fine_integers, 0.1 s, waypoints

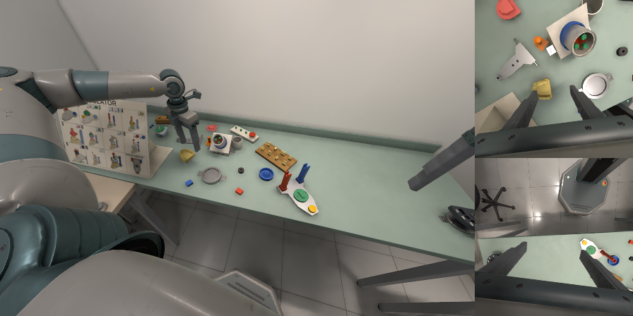R 440 -281 299, 0 0 -100, 0 100 0, 128. L 504 442 99, 0 -1 -100, -17 -98 1, 77. Base. Head 25 47. Camera 126 35 563, 62 29 -73, 43 -90 0
43984,-28063,29903,5,-31393,-17,12800,50415,44210,9891,31214,-2746,47,7722,0,0,0,4416,8170

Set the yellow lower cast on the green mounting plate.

43973,-28138,29902,8,-31400,-15,12800,49886,48606,7091,31332,-2501,53,7722,12,55,5,4348,8159
